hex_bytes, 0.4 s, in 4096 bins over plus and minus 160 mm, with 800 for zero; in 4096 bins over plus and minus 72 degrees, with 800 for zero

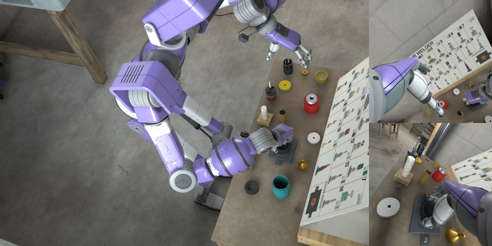R 12 1490 816, 3 100 0, 66 -2 75, 49, tips 14 14 124, 23 77 125, 7 80 125, -10 43 56. L 61 1108 894, 0 100 0, -93 0 36, 96, tips 15 12 123, 23 -106 124, 6 -106 125, -10 -40 66. Base. Camera 1527, -20 82 53, 97 23 0

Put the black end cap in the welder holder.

80080081B800800800A3E80D7F77FF800800800800800800800800800800800800800800800000800800800800800800800800800800800800800800800
